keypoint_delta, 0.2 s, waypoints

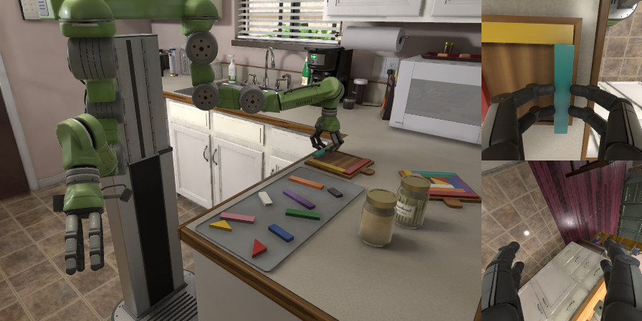R -287 427 490, 15 79 -60, 33 -61 -72, 126, tips 18 -74 147, 18 74 147, -18 74 147, -18 -74 147. L 345 521 1269, 0 100 0, -72 0 70, 18, tips 18 18 131, 18 -16 131, -18 -17 130, -18 18 131. Base. Camera 1517, 0 41 91, 100 0 0

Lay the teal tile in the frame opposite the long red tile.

R500500500500500500500500500i500500500m500500500r500500500 L500505499510500492489500513t500495497i500510495m500509495r500488494 B500500500
